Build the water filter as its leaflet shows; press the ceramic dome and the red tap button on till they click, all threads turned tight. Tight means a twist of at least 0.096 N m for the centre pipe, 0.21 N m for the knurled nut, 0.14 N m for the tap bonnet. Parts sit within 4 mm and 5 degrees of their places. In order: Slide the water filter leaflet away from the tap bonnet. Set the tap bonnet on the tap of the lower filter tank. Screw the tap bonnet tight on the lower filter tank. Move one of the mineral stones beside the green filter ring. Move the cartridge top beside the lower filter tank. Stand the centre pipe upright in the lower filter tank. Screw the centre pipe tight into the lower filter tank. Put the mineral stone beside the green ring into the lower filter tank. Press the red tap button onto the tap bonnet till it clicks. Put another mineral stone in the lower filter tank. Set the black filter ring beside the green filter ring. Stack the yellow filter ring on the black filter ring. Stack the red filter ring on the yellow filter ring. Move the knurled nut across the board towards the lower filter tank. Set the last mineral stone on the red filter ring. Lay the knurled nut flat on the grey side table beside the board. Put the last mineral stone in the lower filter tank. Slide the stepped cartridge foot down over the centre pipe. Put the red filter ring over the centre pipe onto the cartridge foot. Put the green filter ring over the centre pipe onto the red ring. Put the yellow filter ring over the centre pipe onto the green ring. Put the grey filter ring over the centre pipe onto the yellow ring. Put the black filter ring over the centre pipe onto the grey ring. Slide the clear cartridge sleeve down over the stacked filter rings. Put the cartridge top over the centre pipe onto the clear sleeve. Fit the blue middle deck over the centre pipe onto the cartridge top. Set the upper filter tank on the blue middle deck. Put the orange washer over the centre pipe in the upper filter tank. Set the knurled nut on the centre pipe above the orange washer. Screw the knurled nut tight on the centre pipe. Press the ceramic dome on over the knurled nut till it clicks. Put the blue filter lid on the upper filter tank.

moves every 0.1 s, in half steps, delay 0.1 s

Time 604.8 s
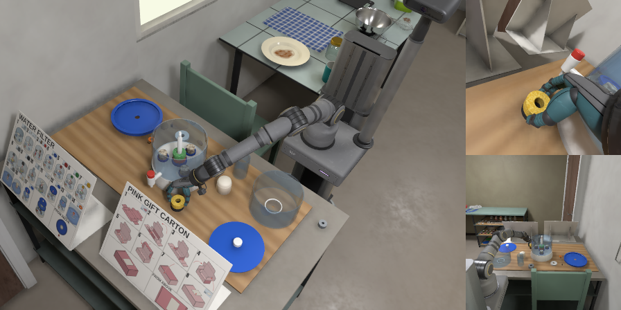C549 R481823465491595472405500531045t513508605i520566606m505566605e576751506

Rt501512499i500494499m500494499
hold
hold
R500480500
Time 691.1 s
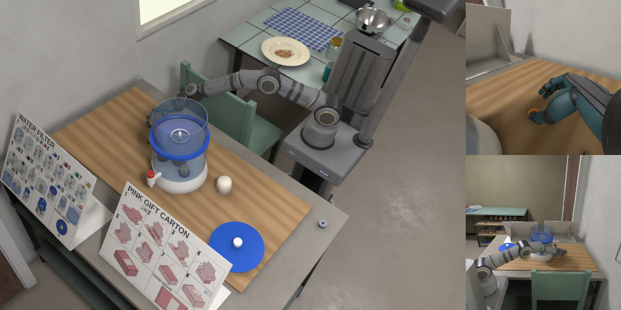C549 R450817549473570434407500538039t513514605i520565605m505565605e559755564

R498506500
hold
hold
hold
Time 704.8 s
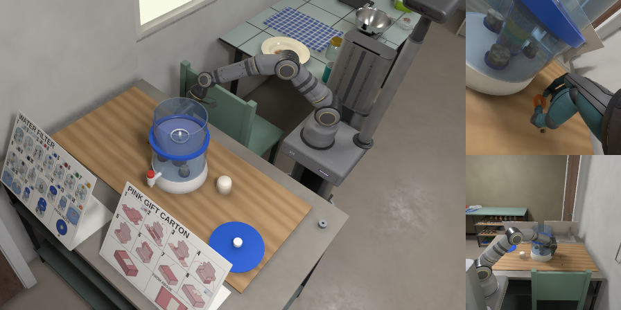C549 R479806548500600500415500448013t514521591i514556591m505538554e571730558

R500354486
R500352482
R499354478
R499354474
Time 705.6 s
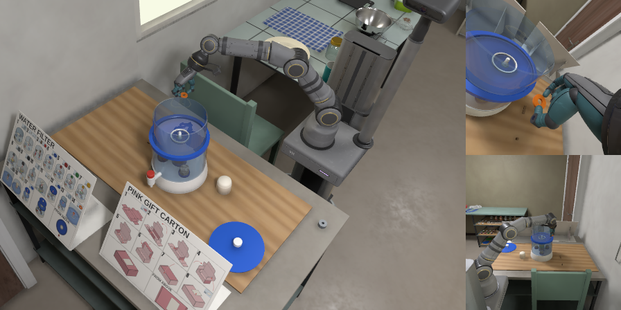C549 R479761541500600500415500448013t514521591i514556591m505538554e577724552

R500464379
R501502369
R500544381
R500572401
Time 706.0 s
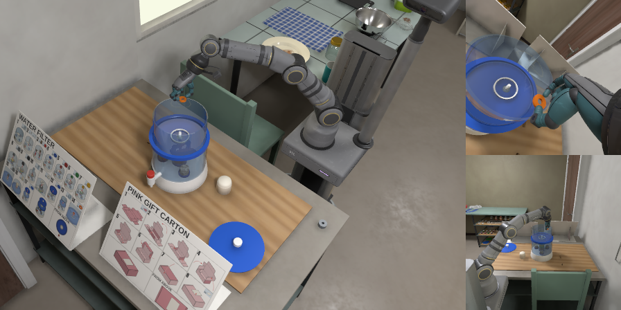C549 R478755523500600500415500448013t514521591i514556591m505538554e575725546

R499586424
R499588440
R499578456
R500568468
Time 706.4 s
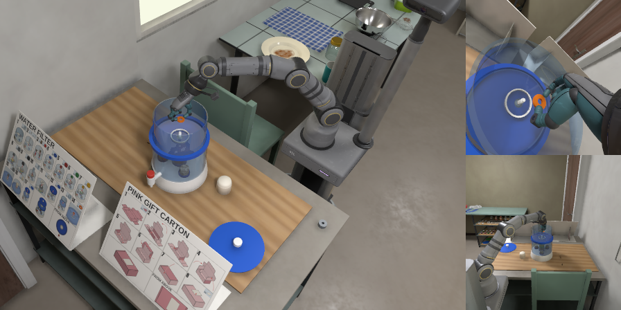C549 R478767511500600500415500448013t514521591i514556591m505538554e576725541

R500554480
R501542488
hold
hold
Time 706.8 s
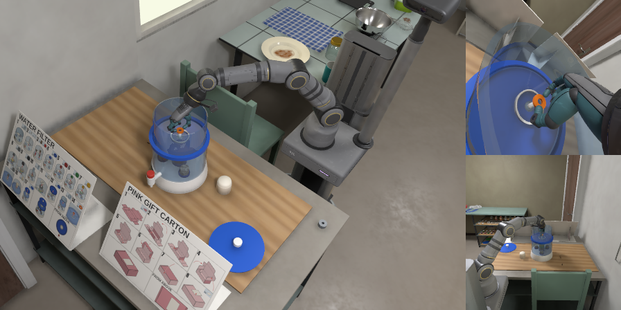C549 R478776508500600500415500448013t514521591i514556591m505538554e575726539

R500504498
Rt499503498
hold
hold
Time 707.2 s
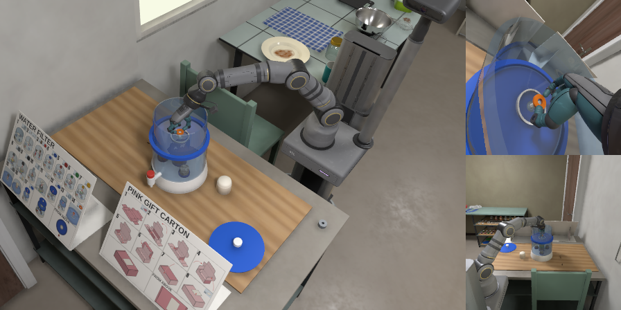C549 R478777508500600500415500448013t514521591i514556591m505538554e575726539

R500504502496500498500
R498510504494500497500
R498514504494500497500
R498516502
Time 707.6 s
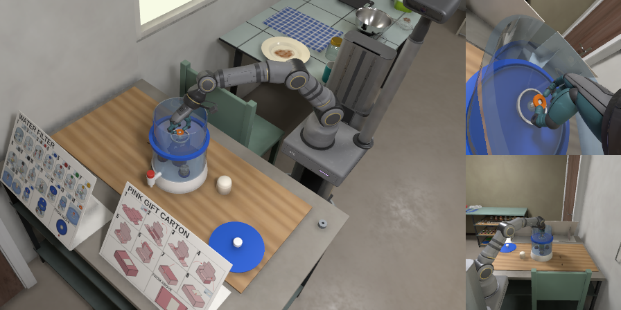C549 R478778508501600498415500448013t514522590i514556592m505538554e575726540

R500518502
R500520500
R500516500
hold
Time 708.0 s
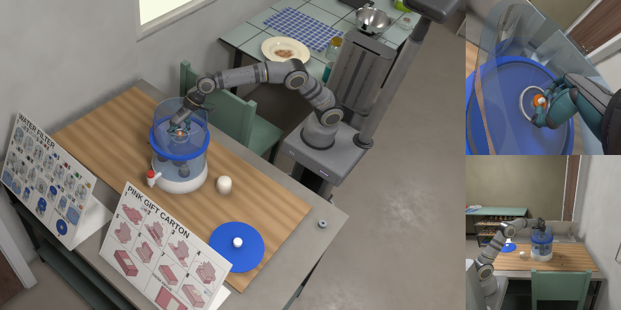C549 R478781508501600497415500448013t514522590i514556592m505538554e575727540

hold
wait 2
Rt500501500i501498499
Rt501500500i500499500
Rt500499500i500501500
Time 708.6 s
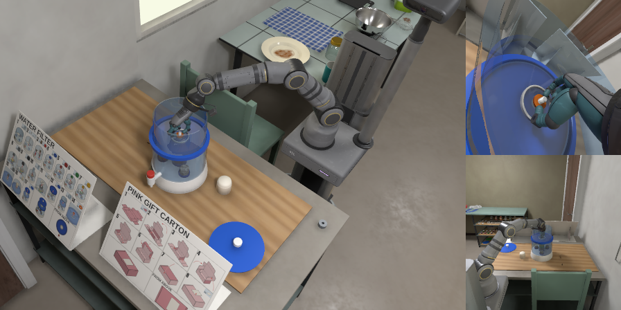C549 R478782508501600497415500448013t514522590i514556592m505538554e575727541

Rt499498500i499502500
Rt499497500i499503500
Rt499494500i499507500m500499504
Rt500495500m500499506
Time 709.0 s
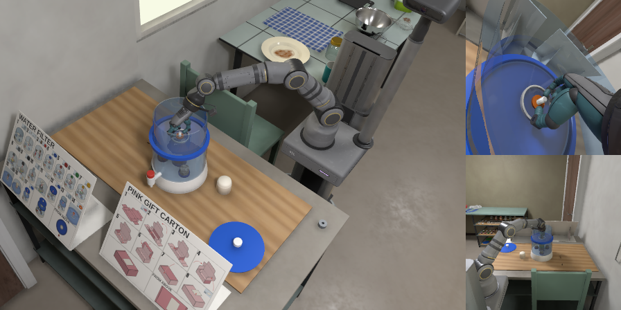C549 R478782508501600497415500448015t513520591i514558592m505538554e575727541

Rm500499506
Ri500501500m500500504
Rm500500503
hold
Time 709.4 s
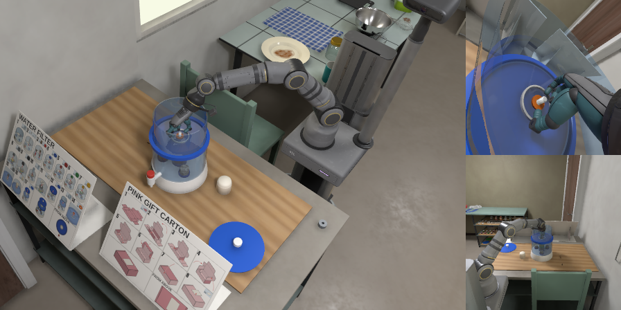C549 R478782508501600497415500448023t513515591i513564592m505536561e575727541

hold
R500496500
R500484500e501486494
R500466500e501468494
R500446498e501452494
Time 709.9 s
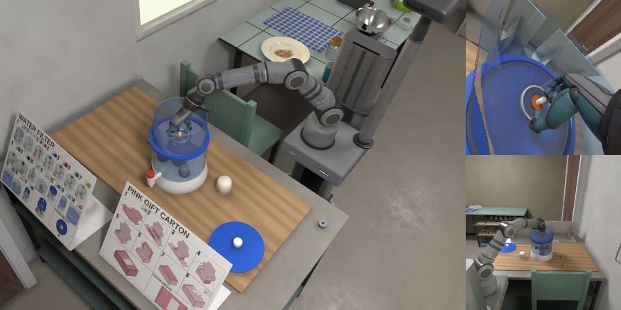C549 R478781508501600497415500448023t513515591i513564592m505536562e575726540

R500434500e500444498
R500432500e500442500
R500436500e500442500
R500440500e500442500
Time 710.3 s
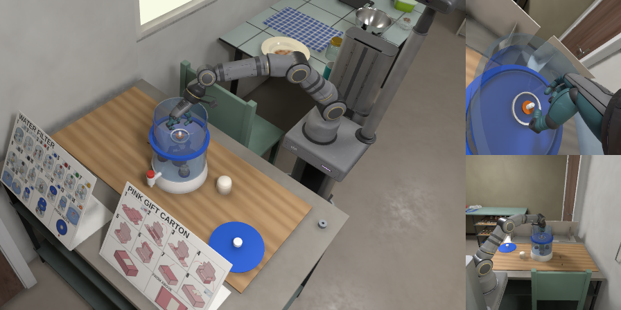C549 R478771508501600497415500448023t513515591i513564592m505536562e575719540

R500444500e500442500
R500446500e500442500
R500454500e498444500
R500468498e498458500
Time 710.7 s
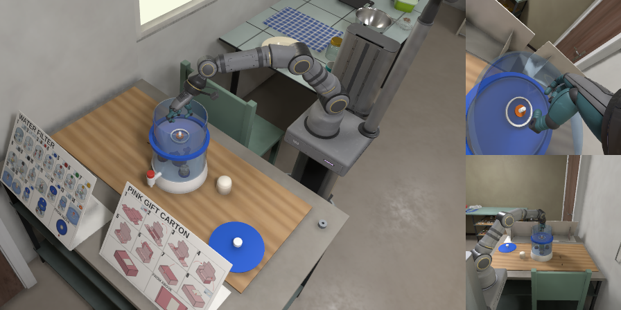C549 R478762508501600497415500448023t513515591i513564592m505536562e575710540

Re498474500
hold
hold
R500498500
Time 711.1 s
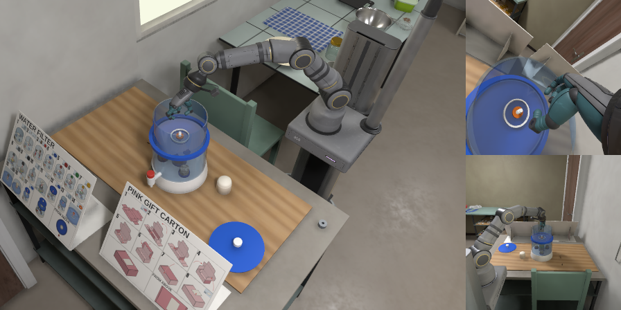C549 R478759508501600497415500448023t513515591i513564592m505536562e575704540

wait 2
R510482497t500497500i500503500
R523468491500498500500
R554460480
R583464470500496500500
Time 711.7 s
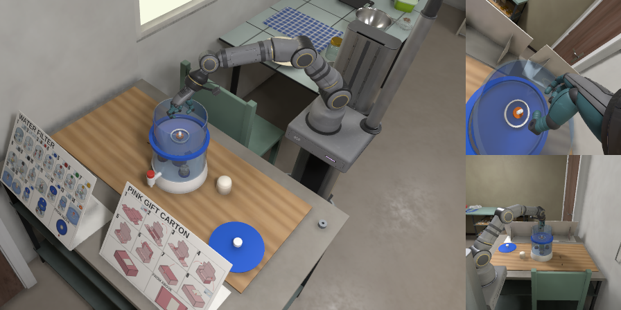C549 R480756507501600497415500447026t513512591i513566592m505536562e576703540

R610472459500494500500
R628482455502492500500
R635498450502492500500
R637516450502492500500
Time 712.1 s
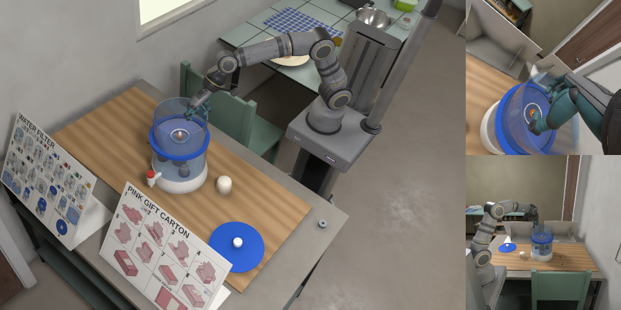C549 R496752501501600497417499445027t513512591i513567592m505536562e588694540

R635536452502492500500
R631550452
R630558454500494498500
R628560455500492498500
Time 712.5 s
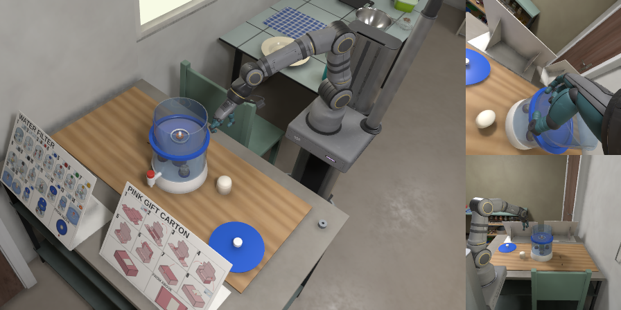C549 R517758493500600498419499442027t513512591i513567592m505536562e603687542

R628560455500492498500
R628562455502492500500
R627562453502494500500
R627562453502494500500
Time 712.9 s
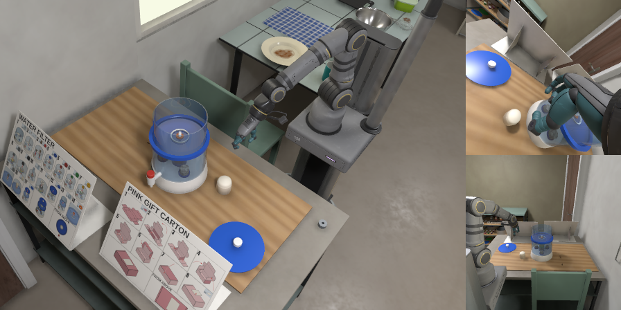C549 R534766487501600498421499439027t513512591i513567592m505536562e612685544

R627560453500492500500
R627560453500492500500
R627560453500492500500
R627560453
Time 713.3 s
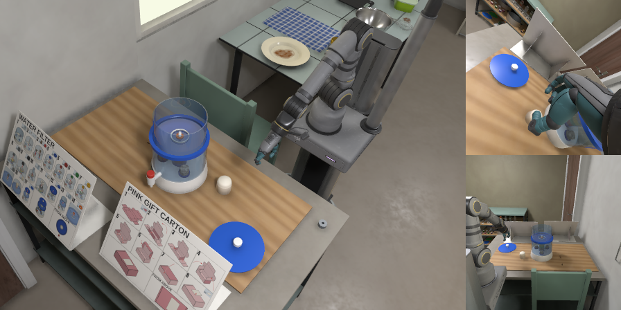C549 R554775479500600499423499436027t513512591i513567592m505536562e618684545

R627562451500494498500
R627562451500494500500
R627562451500492500500
R627560451498492500500
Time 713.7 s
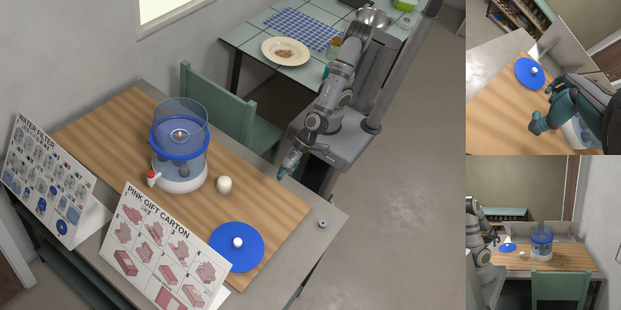C549 R574785472500600500425500433027t513512591i513567592m505536562e618685542

R625558451
R627558451498494500500
R627558451498494500500
R625562453500494500500
